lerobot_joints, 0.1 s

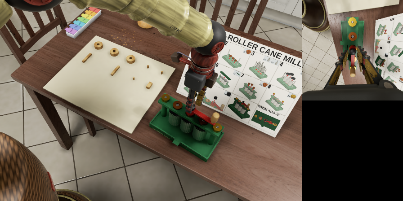R joints 0 31 28 73 0 48 60, 700 0 190, 0 -1 -100, 86 51 0, 32. Torso joints 261. Camera 356 -373 898, 26 51 -82, 90 -44 1
{"j1.pos": 0.0, "j2.pos": 30.5, "j3.pos": 28.1, "j4.pos": 73.1, "j5.pos": -0.3, "j6.pos": 47.8, "j7.pos": 59.9, "grip.pos": 24, "t1.pos": 261.1}

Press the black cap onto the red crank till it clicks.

{"j1.pos": -0.1, "j2.pos": 30.1, "j3.pos": 27.8, "j4.pos": 73.2, "j5.pos": -0.4, "j6.pos": 48.6, "j7.pos": 60.5, "grip.pos": 0, "t1.pos": 261.1}
